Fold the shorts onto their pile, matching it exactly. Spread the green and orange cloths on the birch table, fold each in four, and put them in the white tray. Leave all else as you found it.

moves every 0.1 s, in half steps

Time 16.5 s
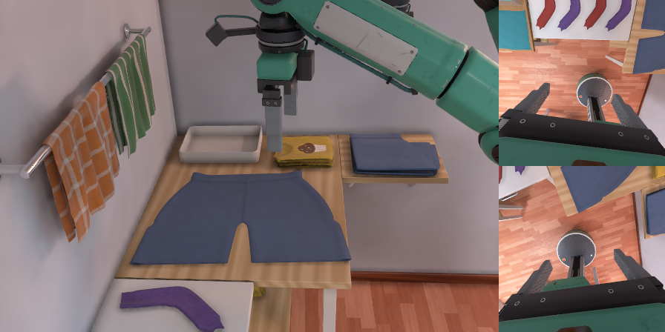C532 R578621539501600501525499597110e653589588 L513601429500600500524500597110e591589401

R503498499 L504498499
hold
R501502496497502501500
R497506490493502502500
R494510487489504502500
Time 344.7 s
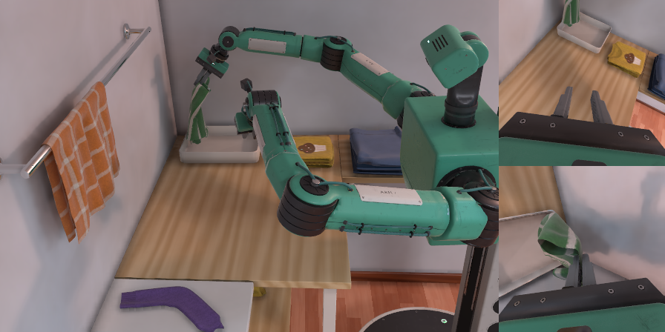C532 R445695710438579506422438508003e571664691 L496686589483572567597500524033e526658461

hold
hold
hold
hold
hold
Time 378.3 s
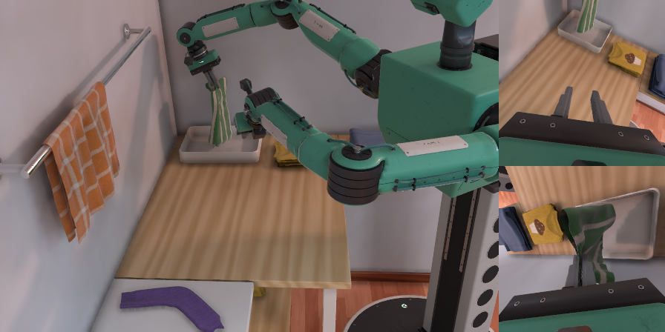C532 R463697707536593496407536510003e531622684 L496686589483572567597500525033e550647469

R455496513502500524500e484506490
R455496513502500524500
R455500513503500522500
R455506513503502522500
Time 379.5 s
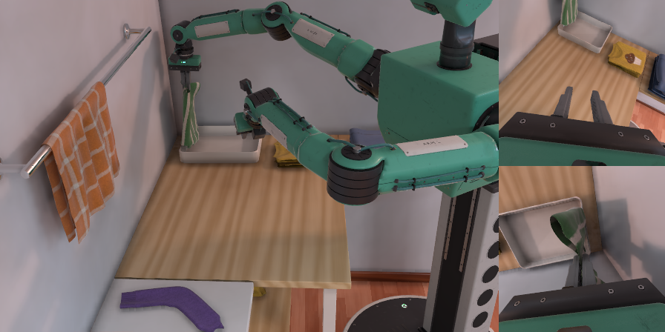C532 R434701716494600501401494511003e523630680 L495686589483572567597500525033e550647469

hold
hold
hold
hold
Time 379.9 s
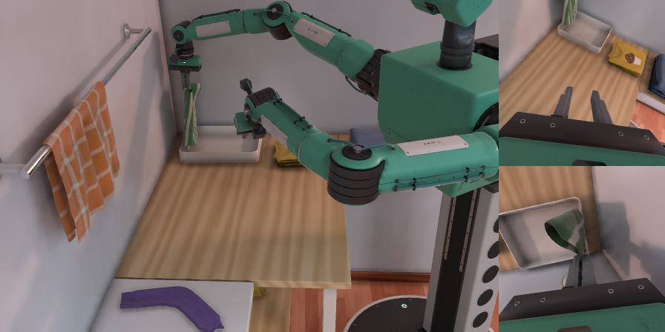C532 R434701716493600501401493511003e524630681 L496686588483572567597500525033e550647469

hold
hold
hold
hold
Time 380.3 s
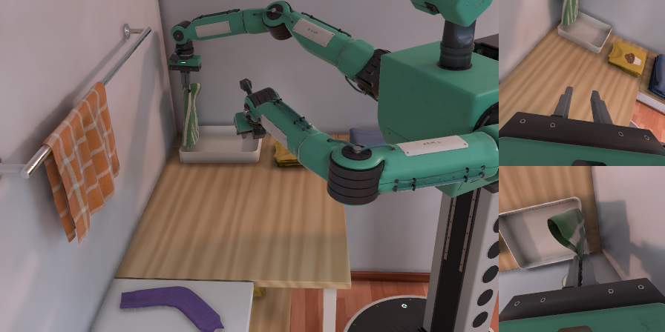C532 R434701716493600501401493511003e524630681 L496686588483572567597500525033e550647469

hold
hold
hold
hold
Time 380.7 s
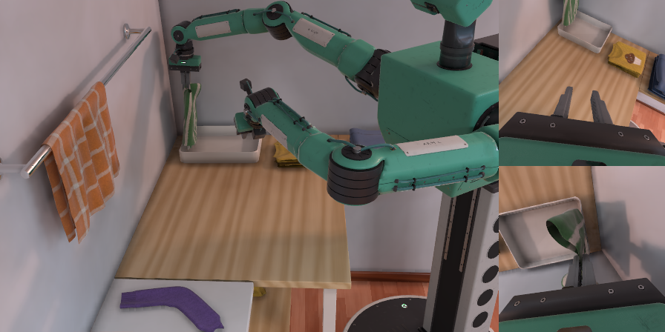C532 R434701716493600501401493511003e524630681 L496686588483572567597500525033e550647469

hold
hold
hold
hold
hold
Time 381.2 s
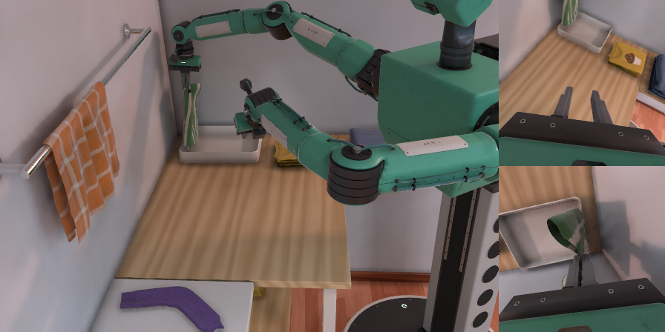C532 R434701716493600501401493511003e524630681 L496686588483572567597500525033e550647469

R505506498
R503518499
R503524499
R505522498
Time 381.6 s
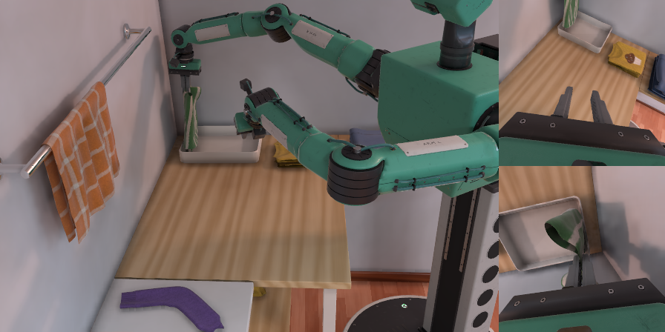C532 R433706716493600501401493510003e523632680 L495686588483572567597500525033e550647469

R518516496500500500500
R532508495499500497500
R539504493e523492519
R541504494499500497500
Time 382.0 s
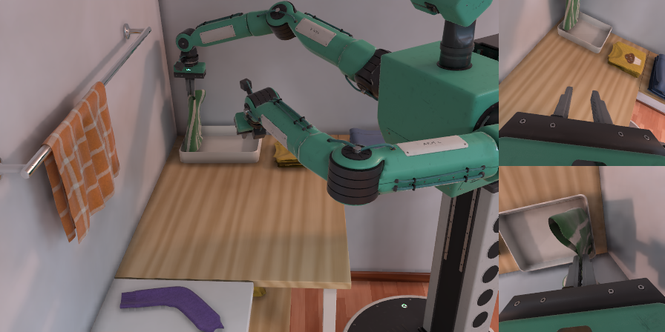C532 R439708715494600501401494510003e527631684 L496686589483572567597500525033e550647469

R539506493499500497500
R539510493499500496500
R539516493500500494500
R538524495500500489500
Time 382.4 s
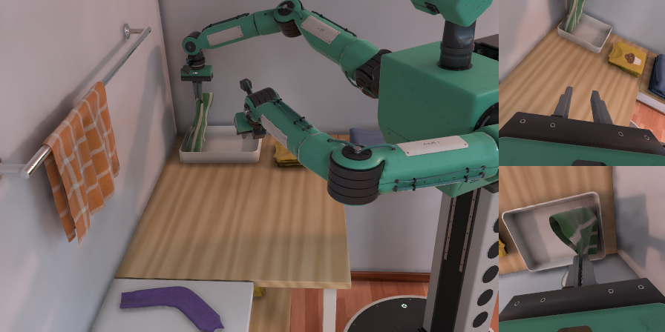C532 R446712714498600500401498511003e533631688 L496686588483572567597500525033e550647469

R538526495498500487500
R538528495498500489500
R538528495500500489500
R538528495500500489500e494506498
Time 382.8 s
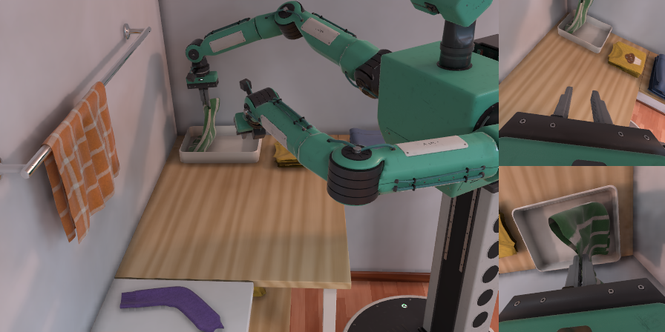C532 R453719714507600499401507511003e534633689 L496686589483572567597500525033e550647469

R539526493498500489500
R538526495498500489500
R536528496499500491500
R531528496500500494500
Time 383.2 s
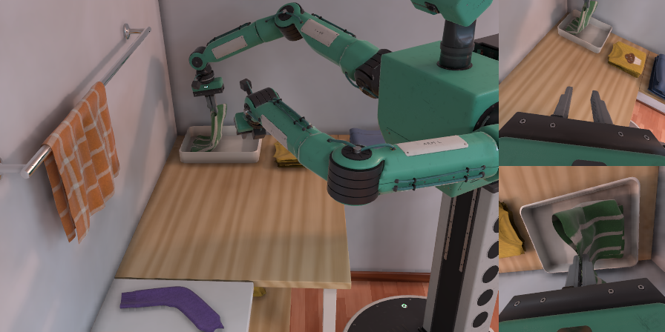C532 R459726713515599498402515511003e534634690 L495686588483572567597500525033e550647469

R529526496500500494500
R531526496500500494500
R531526496499500496500
R529526496499500496500e497512501
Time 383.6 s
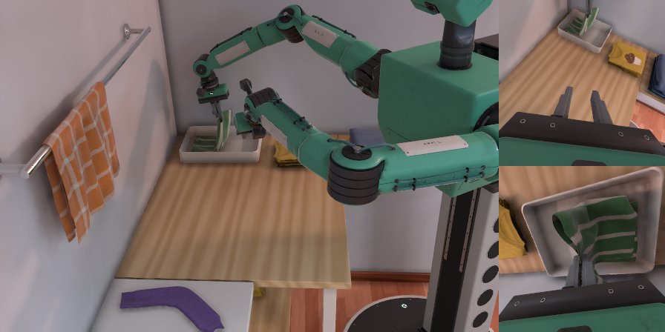C532 R464732713519598498402519511003e535637691 L496686588483572567597500525033e550647469

R529526496500500494500e496512499
R529526496500500494500e496516501
R531526496498500495500e501516503
R531526496499500496500
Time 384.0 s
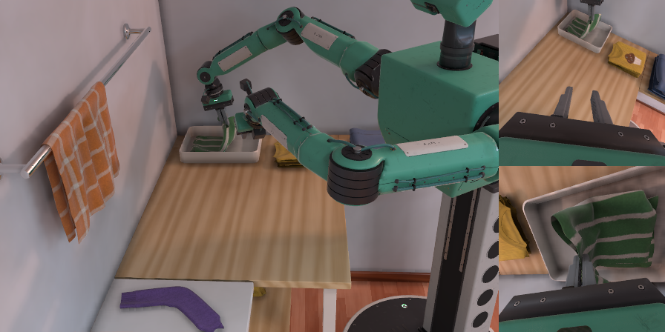C532 R469739712523597497403523510003e535638691 L495686588483572567597500525033e550647469

R529522496
R525518496500500500500
R522516497499500502500
R523518496
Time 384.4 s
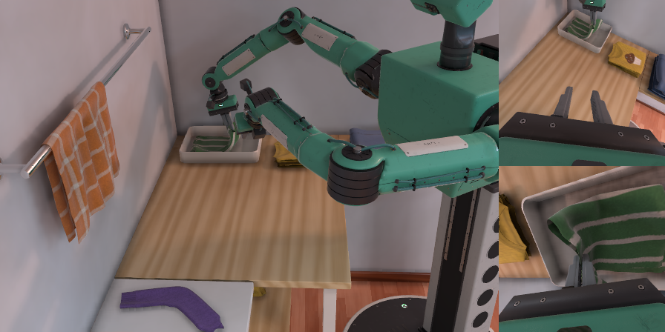C532 R474744712523597497403523510003e536639692 L496686588483572567597500525033e550647469

R522518497501500503500
R522518497501500504500
R522516497
R520516497
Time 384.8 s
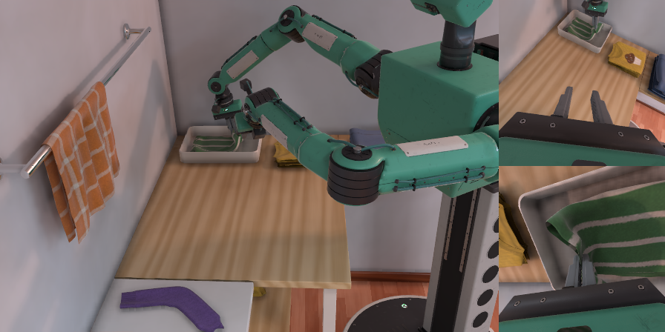C532 R478748712521598497403521511003e537637692 L496686588483572567597500525033e550647469

R514508497
hold
R504496499
hold
